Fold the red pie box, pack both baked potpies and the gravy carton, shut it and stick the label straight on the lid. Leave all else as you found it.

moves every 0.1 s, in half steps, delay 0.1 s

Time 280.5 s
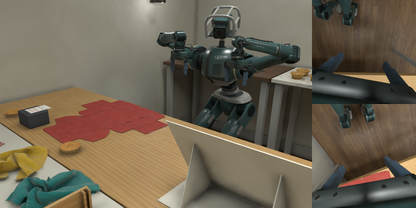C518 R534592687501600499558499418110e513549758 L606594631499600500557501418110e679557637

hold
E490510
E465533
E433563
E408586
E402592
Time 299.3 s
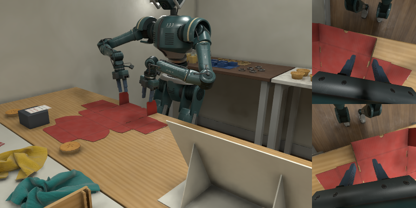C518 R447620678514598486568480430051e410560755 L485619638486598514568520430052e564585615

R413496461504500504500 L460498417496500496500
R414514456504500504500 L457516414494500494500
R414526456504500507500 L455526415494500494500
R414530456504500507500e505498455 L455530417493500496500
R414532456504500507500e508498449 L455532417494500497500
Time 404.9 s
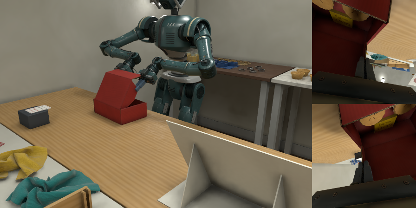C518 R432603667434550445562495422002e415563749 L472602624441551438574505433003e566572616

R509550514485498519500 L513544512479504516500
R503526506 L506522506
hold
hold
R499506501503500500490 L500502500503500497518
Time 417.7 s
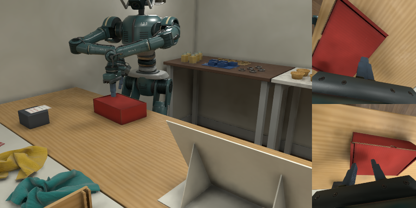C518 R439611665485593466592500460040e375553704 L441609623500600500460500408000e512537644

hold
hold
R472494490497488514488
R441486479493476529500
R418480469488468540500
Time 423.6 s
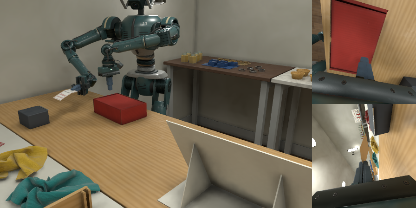C518 R384606641472502404501600501000e353559734 L435603635500600500427500431000e508535644

R605470512503504497500e532522458
R603470513e538524456
R606472514501502497500e547528452
R606474514501502497500e555530449
R608482514502502499500e565534447
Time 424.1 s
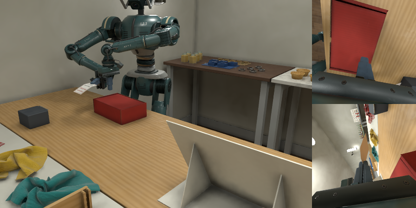C518 R411598645469505405504600504000e362565723 L435603635500600500427500431000e508535644

R608492514502502499500e575540451
R605510512501502497500e584546458
R603526513501502497500e592548466
R596534512502502499500e589546476
R593534509501500497500e584540484
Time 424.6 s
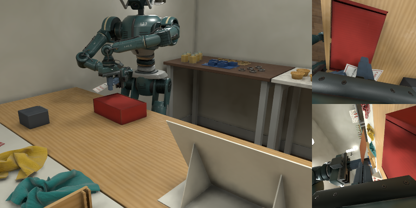C518 R438600648466507406506600506000e382575711 L435603635500600500427500431000e509535644

R566536507e562530493
R542536506
R520524502
hold
hold
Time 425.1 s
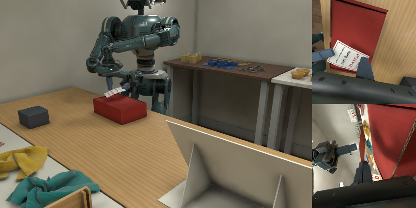C518 R452607650466508406506600506000e398583709 L435603635500600500427500431000e508535644

hold
hold
hold
R498500501
hold
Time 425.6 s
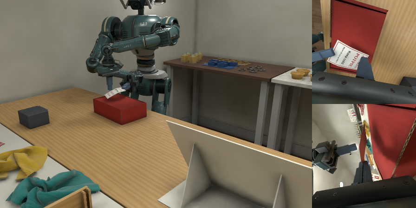C518 R451607650466508406506600506000e398583709 L435603635500600500427500431000e508535644

hold
hold
R503508503503484497500
R505514507506470493500
R505516507507462491500
R507516506507464491500 L500504500
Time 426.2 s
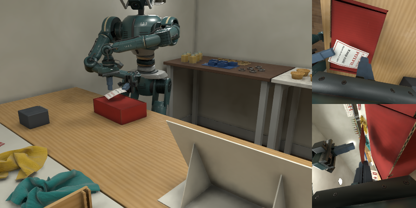C518 R452609651477510403508599509000e393582710 L435603635500600500427500431000e508535644

R506520504505468491500e457476505 L501520502
R504524505504476494500e471482503 L502536504
R503526501503486497500 L502542504
R502526499 L503536503
R500524500500500500500 L501522502
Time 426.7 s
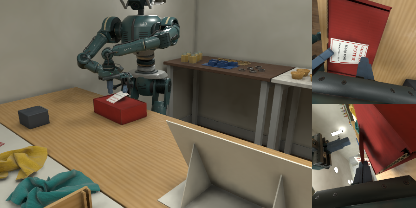C518 R453614652502515401511598515000e383577712 L435610635500600500427500431000e508538645

R501518502
R500510500 L500500500
hold
hold
hold
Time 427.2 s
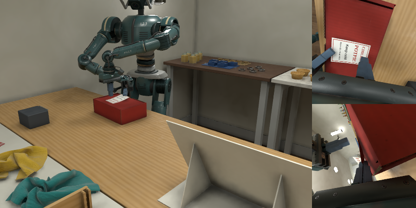C518 R453618652502515401512598515000e384579713 L435612636500600500427500431000e508539645

L500524500e496504502
L500546500
L498550501
L498538501
L500522500
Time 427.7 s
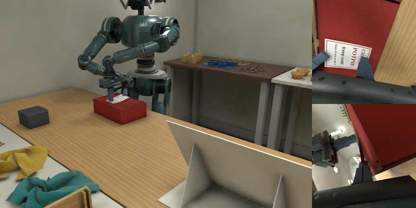C518 R453618652502515401511598515000e384579713 L435620636500600500427500431000e507542645

hold
R501502502
hold
hold
R501500502501500502513
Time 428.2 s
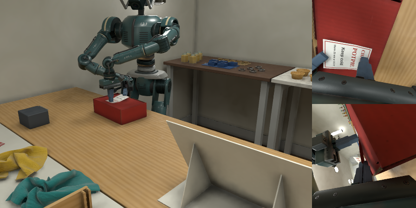C518 R453618651502514401512598514000e384579713 L435621636500600500427500431000e506543646

R501498502
R503494503
R507494506
R514496512
R520498522e513506499 L501510502
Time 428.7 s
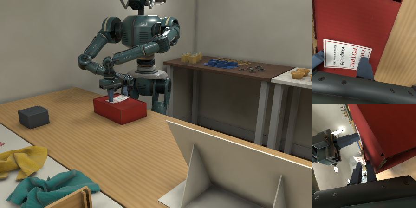C518 R454617653502514401511598514013e384579713 L435621636500600500427500431000e506543646

R519492540502496499500e505504502 L503494503
R511486556500494500500e491502510 L508480508
R487480568500492500500e467494520 L528474525
R467474572500490500500e450484525 L543482541
R456472571500490500500e437482537 L535506533
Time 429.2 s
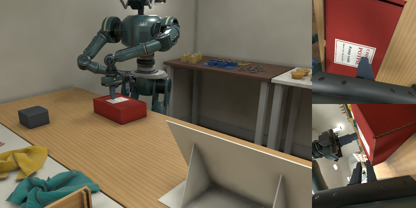C518 R455613666507515401511598516013e382580715 L439617639500600500427500431000e509541645

R455476564500492500500e436492555 L517522515
R469484541e457498546 L504530505
R487494516498498501500 L501528502
L500516500
hold
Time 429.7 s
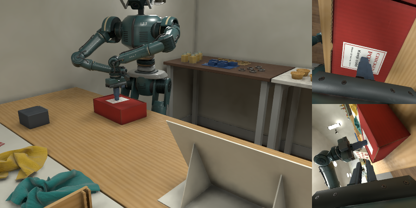C518 R448609677512515402509598516013e370577725 L443621643500600500427500431000e514542644

hold
hold
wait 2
R476492506502494499500e464486533 L503502501
R450482515501486497540e428468571 L509492507
R429474523499480498540e406446607 L528486525
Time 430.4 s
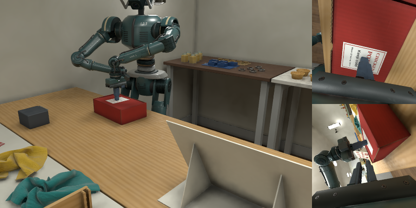C518 R446608677513515402509598516013e367576727 L443621643499600500427500431000e514542644

R423470528500478500540e408428627 L543486541500502500500
R422470526500478500535e425418627 L535504533
R427474522499480498500e448422619 L518522516
R440480518500484500500e469436597 L504532505
R454484515500488500500e482448570 L502530499
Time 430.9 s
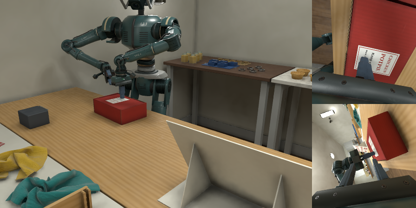C518 R427601684531515406507598518052e347559757 L450621649500600500427500432000e521541643

R474492506500492500500 L502530499
R488500498
L503530501
hold
hold
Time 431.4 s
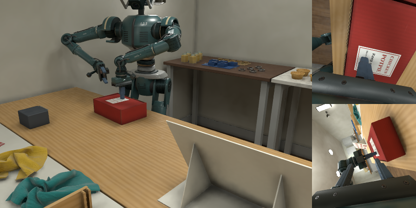C518 R421599686537515408505598518060e344551767 L450621649499600500427499432000e521541643

hold
hold
R498502496
R498502494
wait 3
L503506501
L504478498501500497540
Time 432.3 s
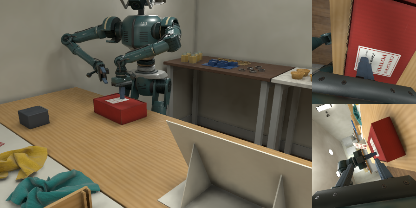C518 R421599686537515408505598518060e344551767 L450621649499600500427499432000e521541643

L512448488501500497540
L525428477500500500540
L542440461500500500540e551460498
L557460446500500500540e561468501
L564474441500500500534
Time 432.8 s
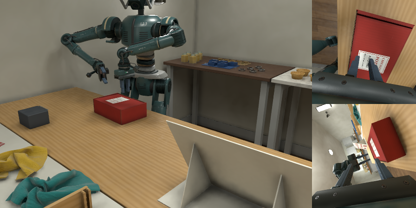C518 R420599685537515408505598518060e344551767 L457609643500600500427500432031e527535643

L566480440
L559482445
L553484452
L544488460
L534492468
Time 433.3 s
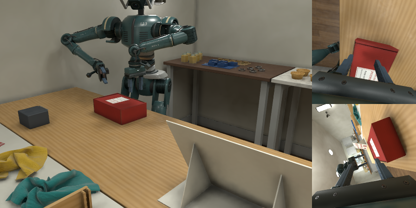C518 R420599685537515408505598518060e344551767 L472603629500600500427500432060e543531645

L518496482
hold
L500500500
hold
hold
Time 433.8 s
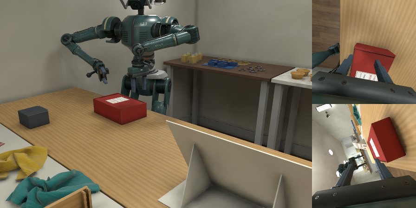C518 R420599685537515408505598518060e344551767 L476602625500600500427500432060e546531645

hold
hold
hold
hold
hold
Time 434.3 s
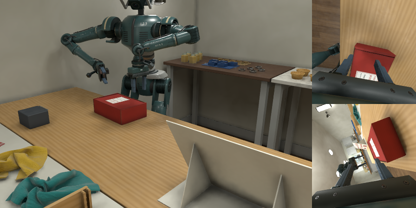C518 R420599685537515408505598518060e344551767 L476602625500600500427500432060e546531645

done
